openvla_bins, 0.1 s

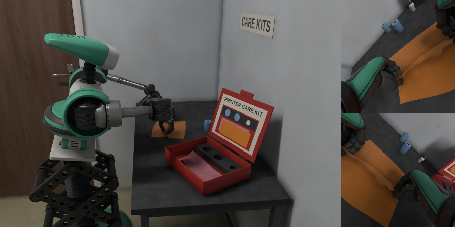R -24 106 1614, 1 93 37, 99 -5 10, 0, tips 20 37 124, 20 52 121, 5 46 116, -11 42 111, -22 45 101. L -22 42 1791, 0 92 39, -100 -2 6, 7, tips 17 -38 124, 22 -60 123, 4 -60 121, -13 -58 117, -28 -59 109. Base. Camera 716, 0 -93 -37

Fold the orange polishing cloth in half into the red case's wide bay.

128 128 128 128 128 128 0 128 128 128 128 128 128 128 128 128 128 128 128 128 128 128 128 128 128 128 128 128 0 129 124 126 128 130 127 128 130 127 129 130 127 129 131 127 128 128 128
